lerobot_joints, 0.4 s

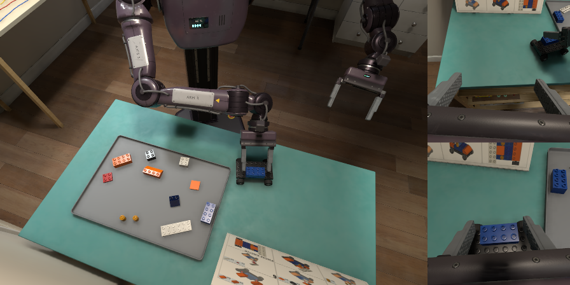R joints 52 5 -75 84 -23 -89 -73, 579 75 82, 76 -17 -63, -23 -97 -1, 72. L joints 22 113 -43 114 -12 25 -96, 493 392 200, 61 -46 -64, -61 -80 0, 110. Torso joints 680. Base. Camera 883 -130 807, -50 10 -86, 20 98 0
{"right_j1.pos": 52.2, "right_j2.pos": 4.8, "right_j3.pos": -75.0, "right_j4.pos": 83.5, "right_j5.pos": -23.2, "right_j6.pos": -88.8, "right_j7.pos": -73.2, "right_grip.pos": 65, "left_j1.pos": 21.6, "left_j2.pos": 113.0, "left_j3.pos": -43.2, "left_j4.pos": 113.7, "left_j5.pos": -12.2, "left_j6.pos": 25.3, "left_j7.pos": -96.1, "left_grip.pos": 100, "t1.pos": 679.8, "forward.pos": 0.0, "left.pos": 0.0, "turn_left.pos": 0.0}

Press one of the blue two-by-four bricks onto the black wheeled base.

{"right_j1.pos": 52.2, "right_j2.pos": 4.7, "right_j3.pos": -75.1, "right_j4.pos": 83.4, "right_j5.pos": -23.2, "right_j6.pos": -88.8, "right_j7.pos": -73.2, "right_grip.pos": 14, "left_j1.pos": 21.6, "left_j2.pos": 113.0, "left_j3.pos": -43.3, "left_j4.pos": 113.7, "left_j5.pos": -12.2, "left_j6.pos": 25.2, "left_j7.pos": -96.2, "left_grip.pos": 100, "t1.pos": 679.8, "forward.pos": 0.0, "left.pos": 0.0, "turn_left.pos": 0.0}
